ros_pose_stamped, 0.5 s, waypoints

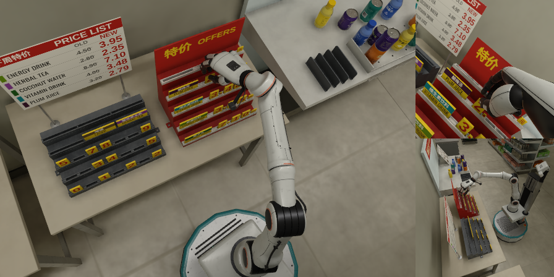R 705 -222 238, 34 2 -94, 93 9 34, 10, tips 24 69 172, 30 103 179, 4 98 179, -13 47 95, -28 47 89. Base. Camera 223 278 1353, 24 -28 -93, -58 -81 9
pose: {position: {x: 0.7052, y: -0.2225, z: 0.2380}, orientation: {x: 0.662, y: 0.729, z: 0.125, w: 0.121}}
gripper: {position: 0.0102}
thumb: {thumb_x: 0.0238, thumb_y: 0.0691, thumb_z: 0.1718}
index: {index_x: 0.0299, index_y: 0.1031, index_z: 0.1788}
middle: {middle_x: 0.0043, middle_y: 0.0982, middle_z: 0.1788}
ring: {ring_x: -0.0128, ring_y: 0.0468, ring_z: 0.0955}
little: {little_x: -0.0280, little_y: 0.0475, little_z: 0.0891}
base: {forward: 0.0000, left: 0.0000, turn_left: 0.000}

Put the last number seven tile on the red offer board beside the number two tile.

pose: {position: {x: 0.7142, y: -0.0228, z: 0.2501}, orientation: {x: 0.682, y: 0.708, z: 0.132, w: 0.129}}
gripper: {position: 0.0118}
thumb: {thumb_x: 0.0240, thumb_y: 0.0688, thumb_z: 0.1718}
index: {index_x: 0.0299, index_y: 0.1041, index_z: 0.1780}
middle: {middle_x: 0.0056, middle_y: 0.1000, middle_z: 0.1777}
ring: {ring_x: -0.0135, ring_y: 0.0464, ring_z: 0.0954}
little: {little_x: -0.0266, little_y: 0.0478, little_z: 0.0891}
base: {forward: -0.0001, left: -0.0002, turn_left: 0.000}
